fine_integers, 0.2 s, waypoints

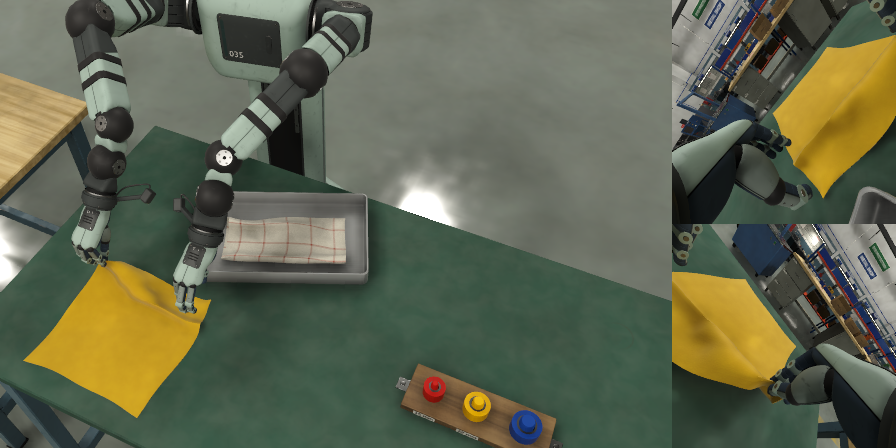R 675 -150 71, 6 -1 -100, 98 -18 6, 0, tips 13 34 105, 18 43 106, 3 39 105, -11 38 102. L 704 50 66, 5 -1 -100, -98 19 -5, 56, tips 11 -4 103, 19 -71 108, 4 -74 105, -11 -72 103. Base. Camera 1354 482 1159, -62 -14 -77, -23 97 0
67508,-15017,7105,23696,19841,614,0,1319,3398,10511,1795,4298,10576,301,3936,10526,-1073,3796,10244,70356,4994,6593,-19794,23959,-674,5551,1082,-426,10328,1936,-7100,10842,374,-7374,10517,-1061,-7233,10272,0,0,0

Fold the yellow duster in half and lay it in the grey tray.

67522,-15023,7091,23695,19836,622,52,1967,7606,7578,1462,1581,8969,444,2705,9676,-1072,3789,10244,70177,4656,6206,-19791,23952,-680,5787,1168,-406,10426,1901,-7749,10680,385,-7505,10489,-1015,-7530,10214,15,-3,-2
